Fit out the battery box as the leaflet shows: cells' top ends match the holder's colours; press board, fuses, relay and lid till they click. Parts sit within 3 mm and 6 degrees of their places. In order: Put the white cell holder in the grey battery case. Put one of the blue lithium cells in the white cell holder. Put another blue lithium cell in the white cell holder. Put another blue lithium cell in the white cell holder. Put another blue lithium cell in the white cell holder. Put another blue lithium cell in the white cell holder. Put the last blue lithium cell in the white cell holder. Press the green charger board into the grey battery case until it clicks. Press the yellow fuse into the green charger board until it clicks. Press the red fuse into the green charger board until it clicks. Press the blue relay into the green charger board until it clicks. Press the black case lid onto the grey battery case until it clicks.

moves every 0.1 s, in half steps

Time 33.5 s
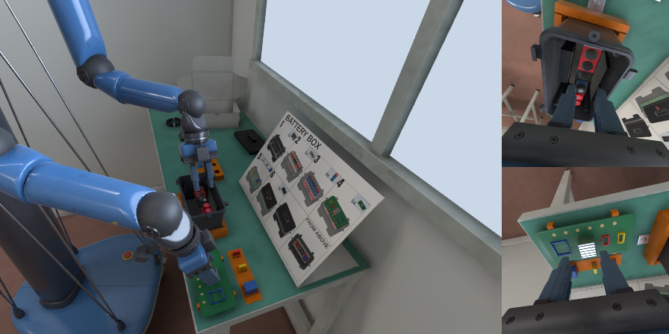C538 R486644338535593514464500593044e389574345 L474631398518593467588500547030e390573448

L477486606502464504506
L477494609502464501500
L477498609503466499500
L477500609502466501500
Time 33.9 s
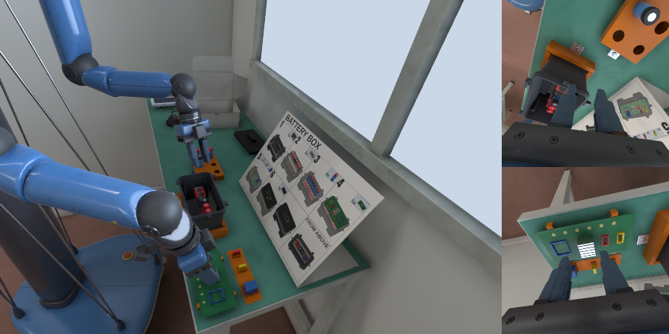C538 R486644338535593514464500593044e389574345 L469629422525593473573500568030e376574454

L478504607500464500500
L479514598501466498500
L481522586501472498500
L488526558501482498500
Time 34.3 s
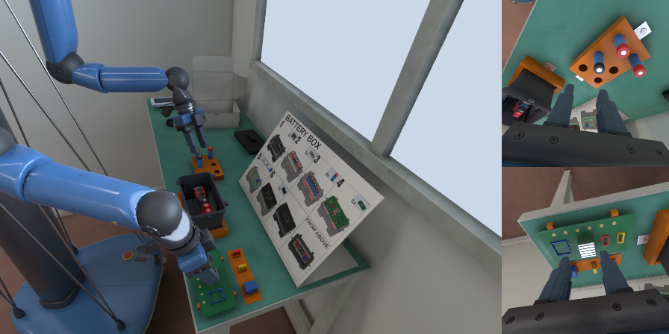C538 R486644338535593514464500593044e389574345 L465631444531593480554500584036e367573453

L493528528500490500500
L499518511
hold
hold
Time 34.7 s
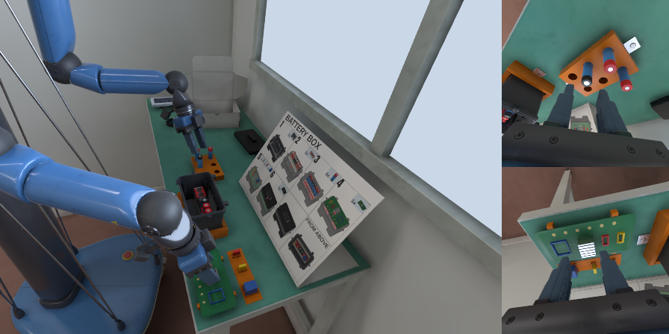C538 R486644338535593514464500593044e389574345 L464635447532593481550500586036e366573452

hold
L500522500
L500544500501500498490
L500542500
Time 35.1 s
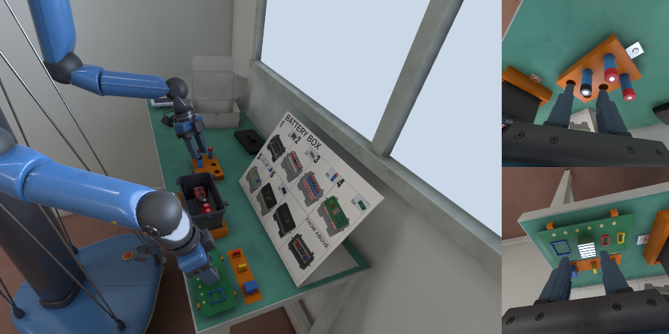C538 R486644338535593514464500593044e389574345 L464641447533593481550500586033e366573452

L500528500
L500514500
hold
hold
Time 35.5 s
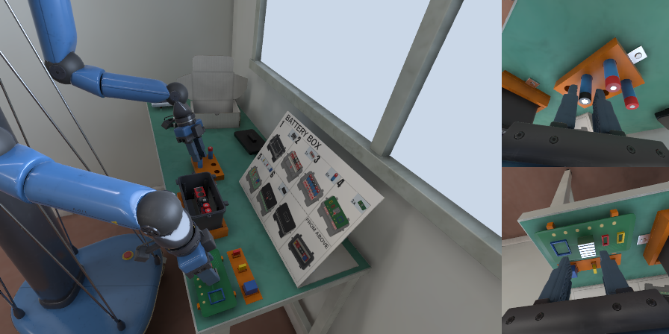C538 R486644338535593514464500593044e389574345 L464644447533593481550500586026e367573452

L500498500502500501484
hold
hold
hold
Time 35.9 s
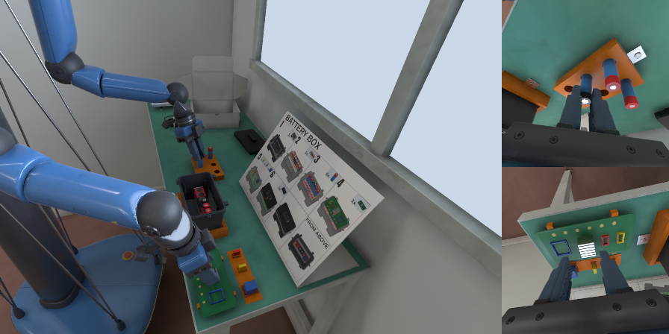C538 R486644338535593514464500593044e389574345 L464644447532593482550499586017e367573452

L498492499498500499493
L498460499
L499428497500502500500
L504416481501514503500
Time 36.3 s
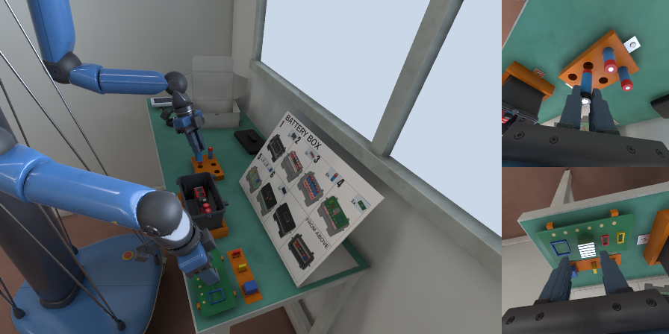C538 R486644338535593514464500593044e389574345 L464633447532593481552499585017e365573452

L507420460501524503500
L513436436502528501500
L516454419501530503500
L518468411501530503500
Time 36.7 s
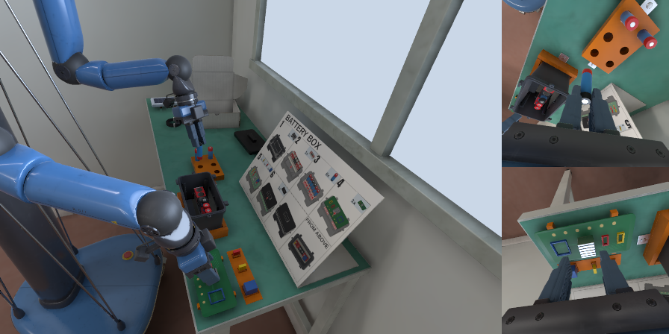C538 R486644338535593513464500593044e389574345 L467620432526594476569499572017e371573454

L518476407500530500500
L519482405498530499500
L519486405497530501500
L519494405497530501500
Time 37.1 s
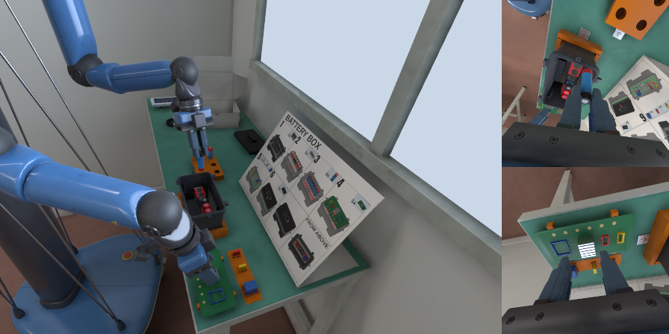C538 R486644338535593513464500593044e389574345 L471617410519594470584500554017e382574452

L517506409498530499500
L513526425497526498500
L510540446497522498500
L505540471498514499500
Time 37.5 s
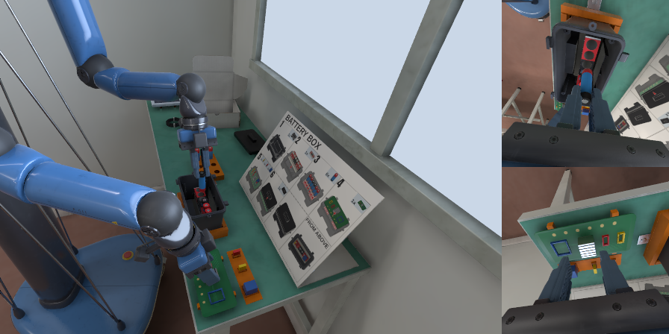C538 R486644338535593514464500593044e389574345 L474623395514593466593500537017e391573447

L501530489
L500518500
hold
L499500502
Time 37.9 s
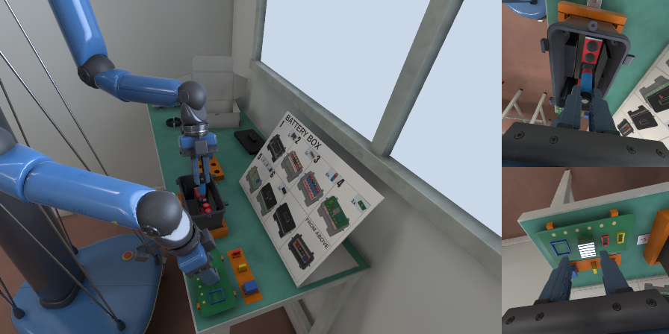C538 R486644338535593514464500593044e389574345 L474626395514593466593500537017e392572447

hold
hold
L499508502
L499516502498500499500
L500522500
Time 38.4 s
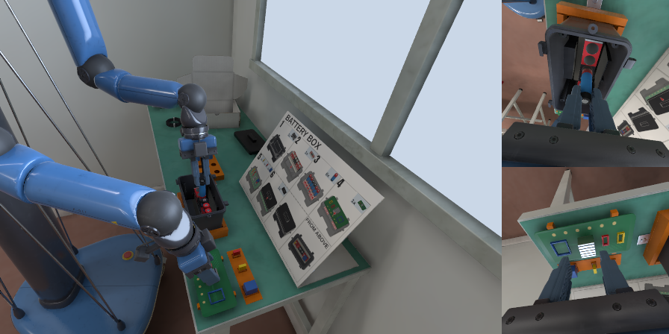C538 R486644338535593514464500593044e389574345 L474629395514593465593500537017e392572447

L500528500
L500542500
L500552500
L500544500
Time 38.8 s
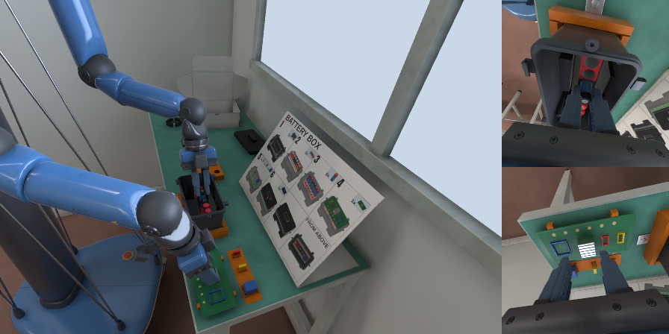C538 R486644338535593514464500593044e389574345 L474639395514593465593500537017e393572447

L500528500500500500513
L500512500
hold
hold
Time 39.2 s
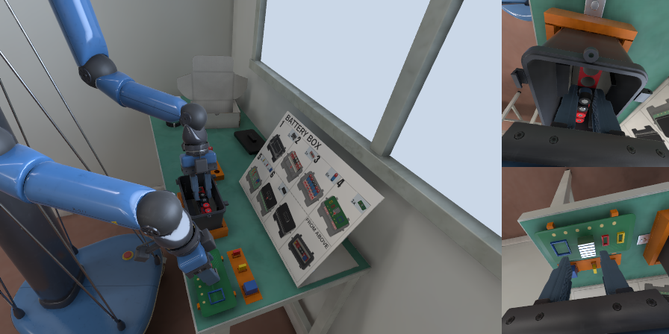C538 R486644338535593514464500593044e389574345 L474641395514593465593500536030e393572447

hold
hold
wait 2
L500470500
L497440505500498500500
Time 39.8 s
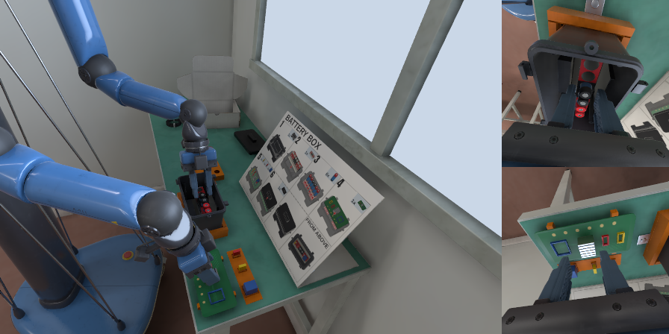C538 R486644338535593514464500593044e389574345 L474636395514593465593500537030e393572447

L491444536502486501500
L483462571502476504500
L479482589502472504500
L478498596502470501506
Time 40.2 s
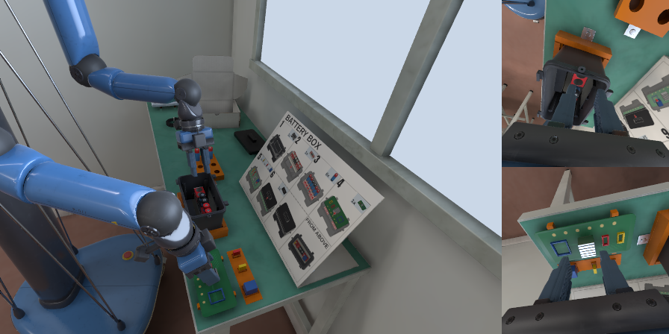C538 R486644338535593514464500593044e389574345 L470629410519593469585500553030e384573451

L477508597502468501500
L479510598502470501500
L480510597503470499500
L478512596501470498500
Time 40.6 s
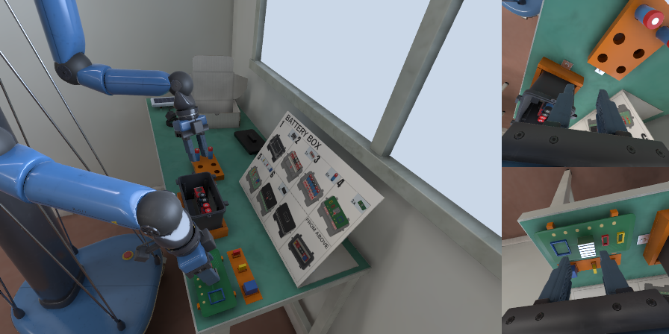C538 R486644338535593514464500593044e389574345 L465631432525593475570500571036e372574454

L477512597501470498500
L478510596500470500500
L482510584500474500500
L485512572501478498500
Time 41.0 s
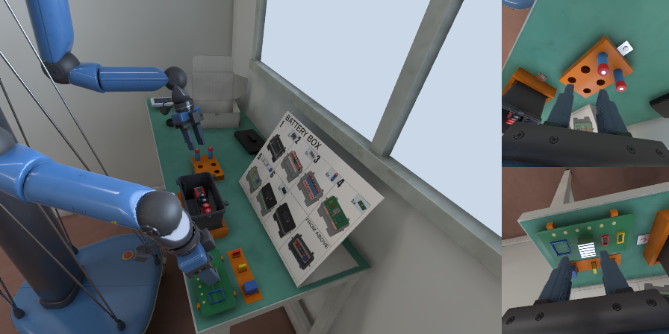C538 R486644338535593514464500593044e389574345 L461634452531593480554500584036e365573451

L490510550501488498500
L493508528
L497504514
L498502503502498501500
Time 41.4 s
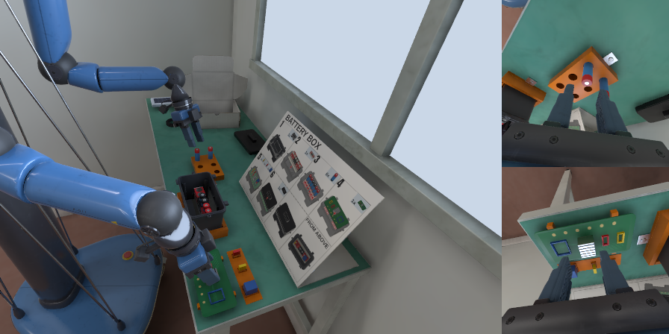C538 R486644338535593514464500593044e389574345 L460635458532593481551500586036e364573450

L500500500
L500500500500500500500
hold
hold
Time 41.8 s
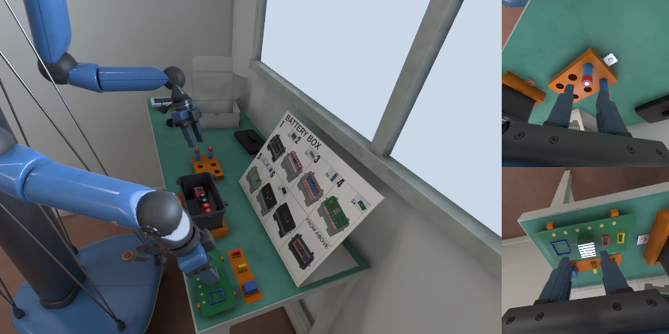C538 R486644338535593514464500593044e389574345 L460635458532593482550500586036e364573450

L502520501
L502542501500500500490
L500540500
L497528501
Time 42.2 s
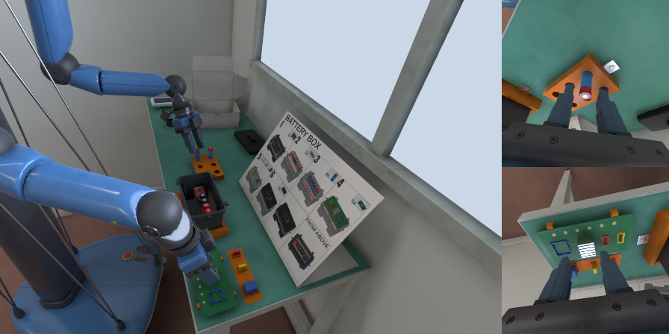C538 R486644338535593514464500593044e389574345 L460643458532593481551500586036e365573450

L497514501
L500504500
hold
L500500500500500500484
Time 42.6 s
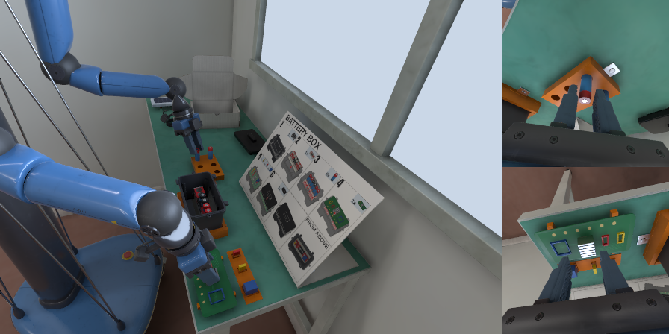C538 R486644338535593514464500593044e389574345 L460644458532593482550500586019e365573450

hold
hold
hold
L500492500500500500493
L500460500
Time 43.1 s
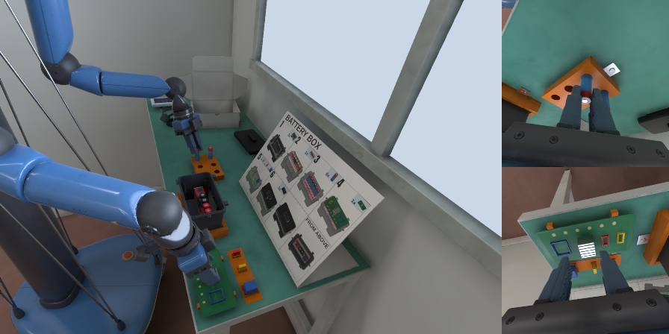C538 R486644338535593514464500593044e389574345 L460643458532593481550500586017e365573450

L501430494500502500500
L507428463502512501500
L514442430502524501500
L520454412502528501500
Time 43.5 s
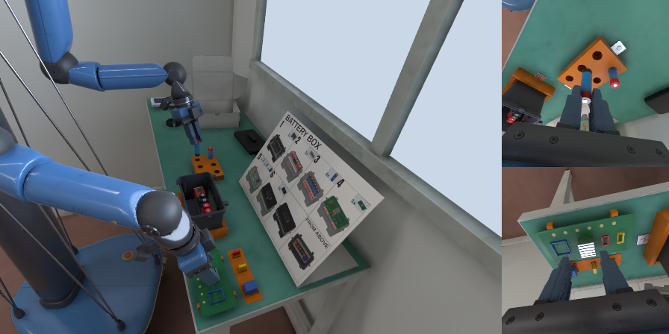C538 R486644338535593514464500593044e389574345 L461629450530593480558499581017e365573452

L521462406499530502500
L521464406499530502500
L519466405499530502500
L520466403497530501500
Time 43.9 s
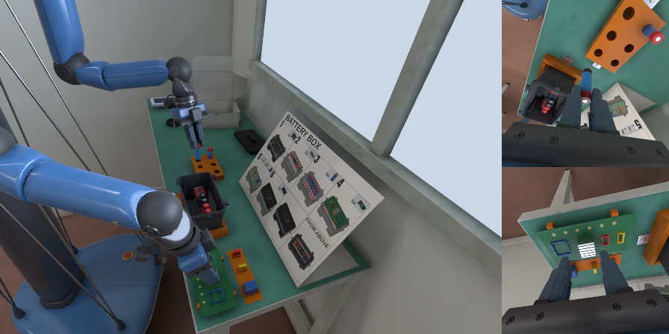C538 R486644338535593513464500593044e389574345 L466621429523594475575499566017e373574454

L520468403497530501500
L521478402498530499500
L522492404497530498500
L517520422497526498500
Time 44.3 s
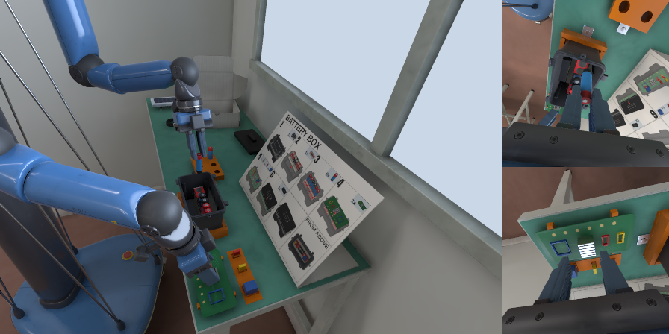C538 R486644338535593513464500593044e389574345 L470616407517594469588500547017e385573451

L512544447498522499500
L505546471498514499500
L501534489498506499500
L500520500
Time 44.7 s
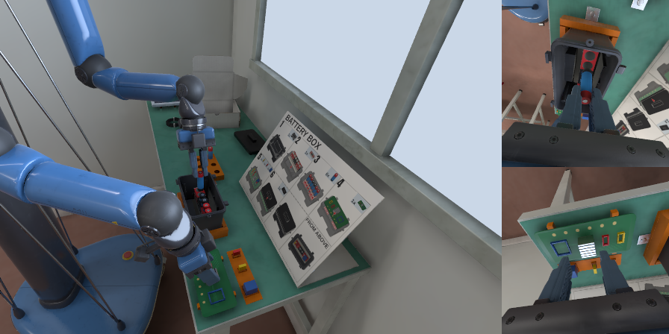C538 R486644338535593514464500593044e389574345 L472625399514593466593500537017e389573449

L499506502
hold
hold
L500508500
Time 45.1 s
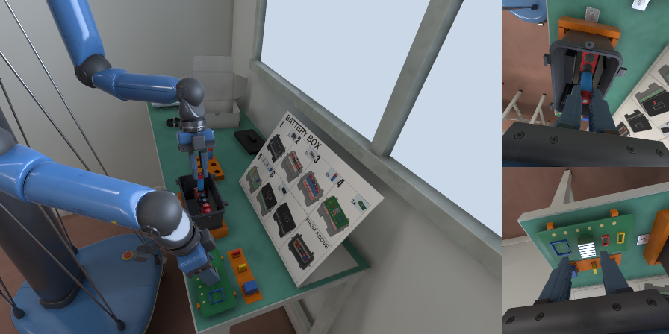C538 R486644338535593514464500593044e389574345 L472626400514593466593500537017e389573449

L500518500
L500522500
L500528500
L500542500
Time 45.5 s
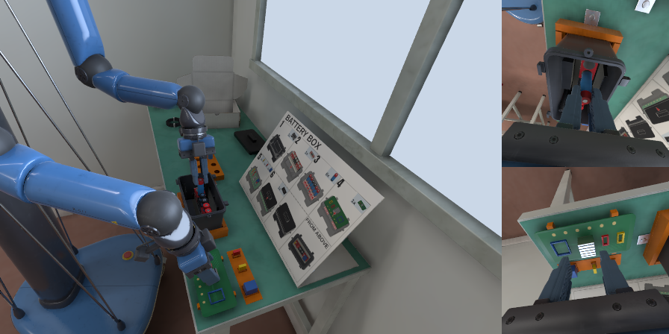C538 R486644338535593514464500593044e389574345 L472633400514593466593500537017e389573449

L500552500
L499544502
L499528502498500499513
L500512500
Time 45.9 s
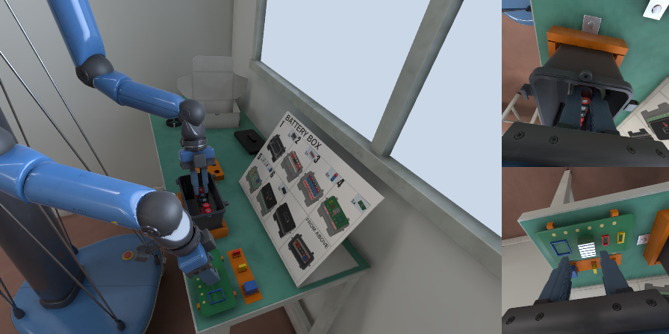C538 R486644338535593514464500593044e389574345 L472641400514593466593500537017e390573448

hold
L498500499
hold
L500500500
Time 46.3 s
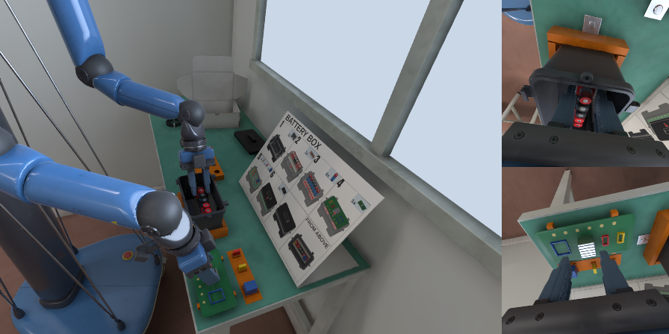C538 R486644338535593514464500593044e389574345 L472641400514593466593500537030e390573448

hold
hold
hold
L500468500
L499440506502498501500
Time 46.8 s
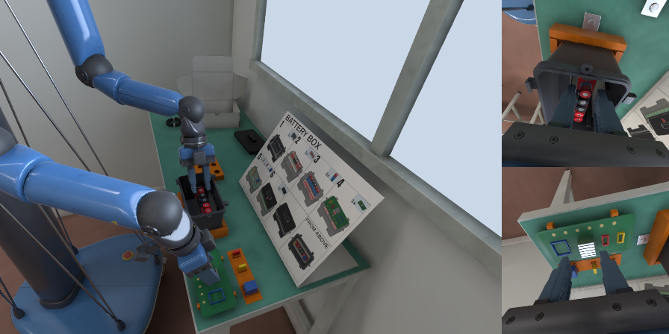C538 R486644338535593514464500593044e389574345 L472636400514593466593500537030e390573449

L498444536502488501500
L500460569502476504500
L500478590502470504500
L498494598503470502506
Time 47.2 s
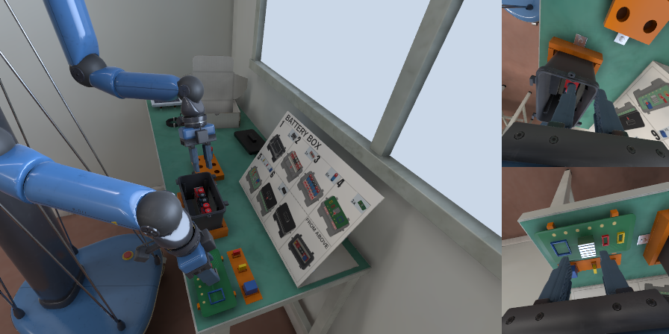C538 R486644338535593514464500593044e389574345 L472629415518594470585501553030e384573451

L499502598503470502500
L499504598503470502500
L499506598502470501500
L499506598502470501500
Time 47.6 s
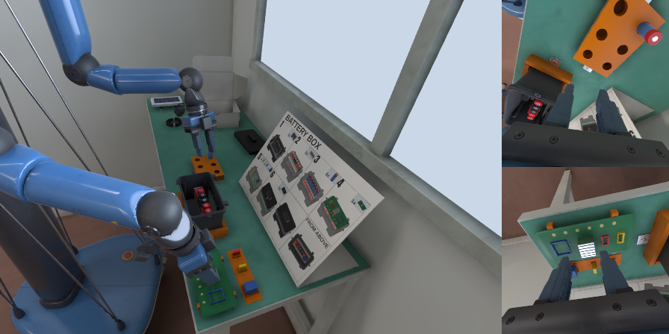C538 R486644338535593514464500593044e389574345 L472630438523594476570501571036e378574453

L499508598502470501500
L499510596503470499500
L499514587501474498500
L499516571501478498500
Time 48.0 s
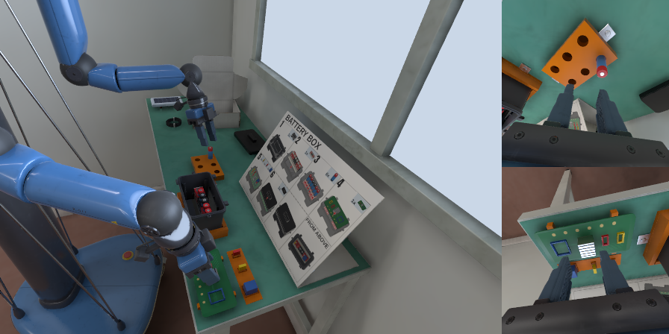C538 R486644338535593514464500593044e389574345 L471632458528594481554501584036e376574453

L499518546
L500518525502496501500
L501510510
hold
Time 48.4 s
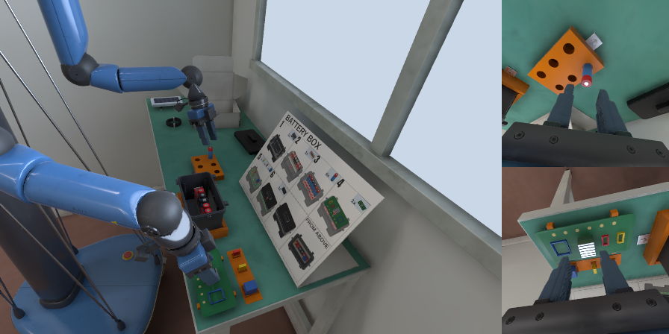C538 R486644338535593514464500593044e389574345 L471635462529594483551500586036e377574453

hold
L500522500
L499542502500500500490
L499540502
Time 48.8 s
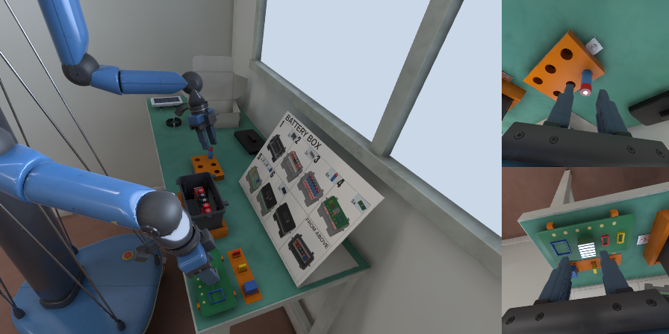C538 R486644338535593514464500593044e389574345 L471641463528594483551500586036e378574453

L500528500
L500514500
hold
L498500499
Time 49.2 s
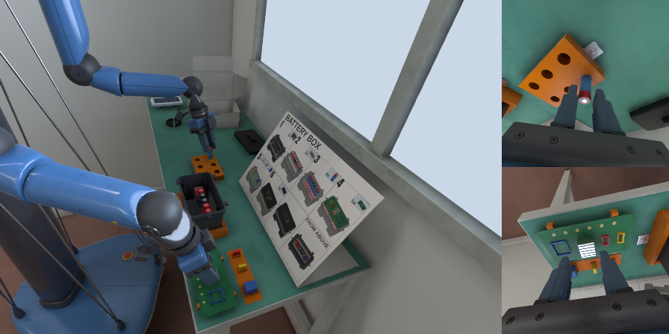C538 R486644338535593514464500593044e389574345 L471644463529594483551500586026e378574453

L498500499500500500484
hold
hold
hold
L500494500500500500493
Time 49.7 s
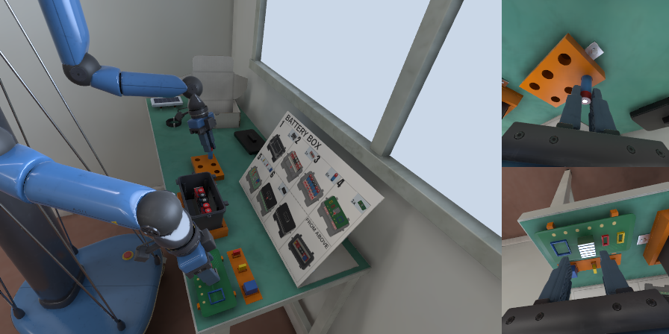C538 R486644338535593514464500593044e389574345 L471644462529594483551500586017e378574453

L500468500
L501442494
L500434463502512501500
L498440430502524501500
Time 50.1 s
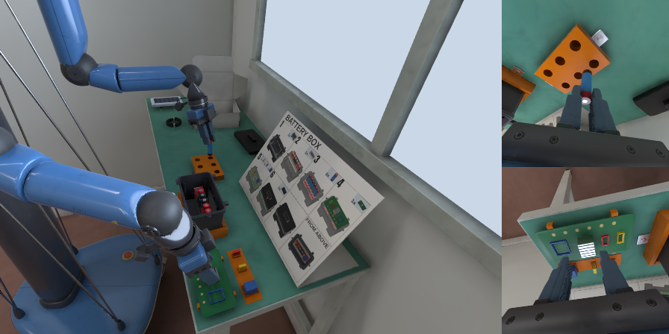C538 R486644338535593513464500593044e389574345 L471632457527595483556499583017e377574453

L497448411502528501500
L498454407499530502500
L499456405499530502500
L499456405499530502500
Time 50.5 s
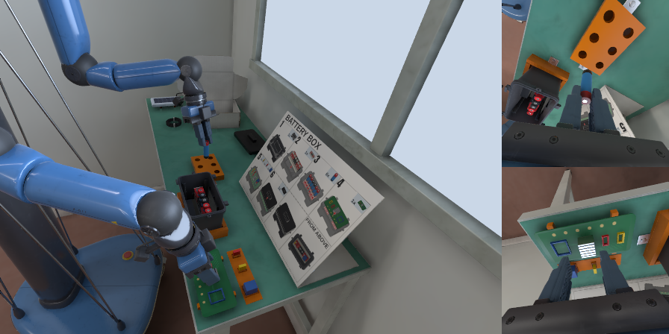C538 R486644338535593514464500593044e389574345 L470622436522595478573499569017e378574453

L499456405497530501500
L498460402497530501500
L497474400498530499500
L498494402498528499500
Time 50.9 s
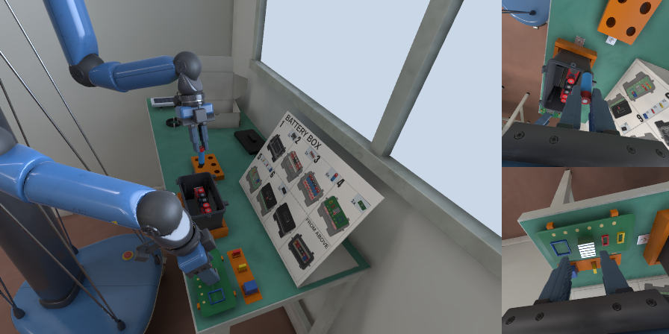C538 R486644338535593513464500593044e389574345 L470615415516595473586499550017e384574452

L498526423497526498500
L499552449496524500500
L500554475497516501500
L499540493498506499500
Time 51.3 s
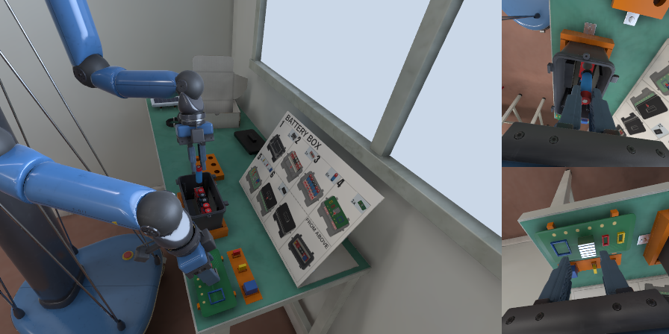C538 R486644338535593514464500593044e389574345 L470625405512594469593500537017e387573450

L498520499
hold
hold
L500500500
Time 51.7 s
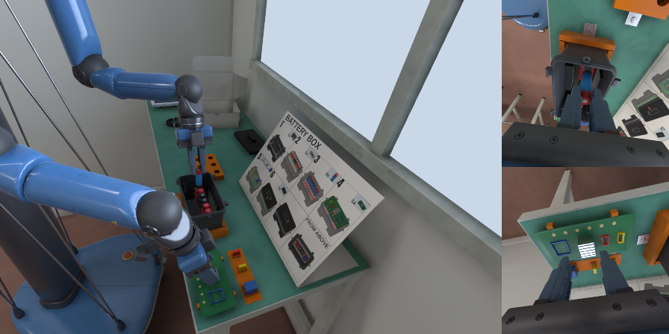C538 R486644338535593514464500593044e389574345 L469626405513594469593500537017e387573450

L500502500
L500510500
L500516500502502501500
L500522500
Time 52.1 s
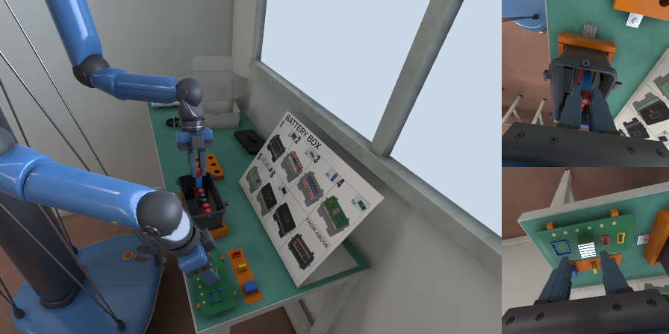C538 R486644338535593514464500593044e389574345 L470629405512594469593500536017e387573450

R499502502 L500528500
R502516505500498500500 L500540500
R501530510500498500490 L500552500
R501534507 L500544500
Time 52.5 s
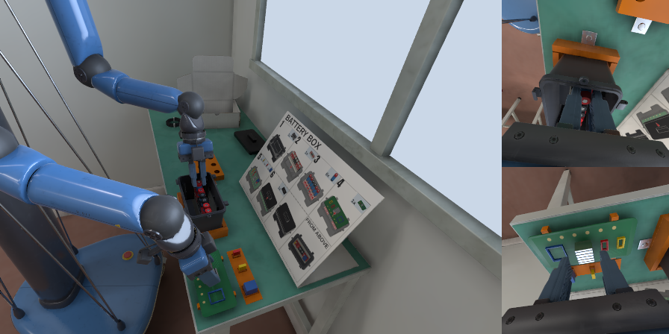C538 R486649339535593514463500593044e390574345 L469639405512595470593500536017e388573450

R499532502 L500528500
R498520499 L500514500
R498506499
hold
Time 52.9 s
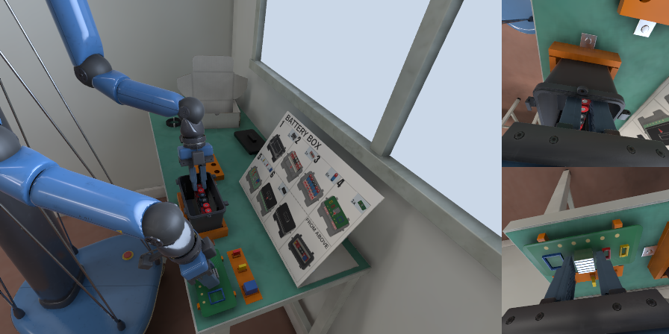C538 R486652339535593514463500593034e391573345 L470641405512594469593500536017e388573449

R500500500500500500483 L499500502500498500510
L499500502499500502506
hold
L500500500500500500500
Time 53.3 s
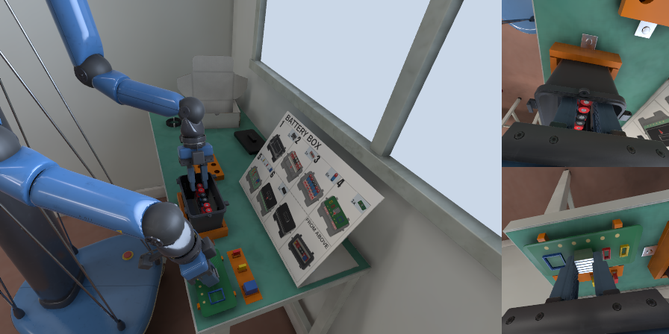C538 R486652339535593514463500593025e391573344 L469641405511594469593501537027e388573449

hold
hold
hold
L500500500
hold
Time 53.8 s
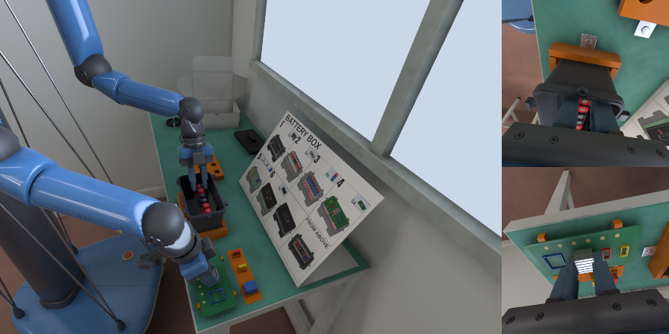C538 R486652339535593514463500593025e391574345 L470641405512594469593500537023e388573449

hold
hold
R500474500 L500462500
R499446502 L502428504502498501500
R499422506 L510436526503484502500
